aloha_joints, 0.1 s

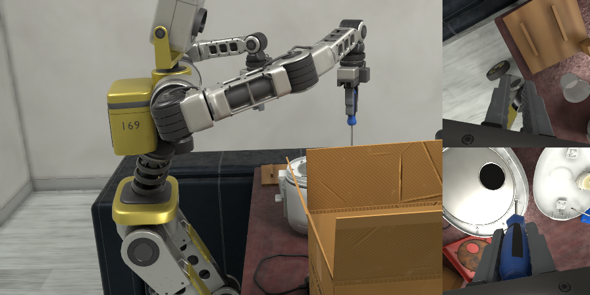R joints 105 -3 -90 51 -78 100 85, 512 30 319, -1 -3 -100, 50 87 -3, 24. L joints 96 96 -87 127 96 -99 74, 290 391 243, -1 0 -100, 69 -73 0, 15. Torso joints 395. Base. Camera 128 -1618 817, 1 94 -33, 100 -4 -7
[1.683, 1.679, -1.511, 2.213, 1.669, -1.721, 1.300, 0.13, 1.824, -0.051, -1.579, 0.896, -1.363, 1.739, 1.483, 0.22, 0.395, 0.000, 0.000, 0.000]

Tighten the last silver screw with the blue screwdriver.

[1.683, 1.676, -1.511, 2.209, 1.670, -1.721, 1.300, 0.13, 1.820, -0.050, -1.603, 0.883, -1.341, 1.721, 1.960, 0.00, 0.394, 0.000, 0.000, 0.000]
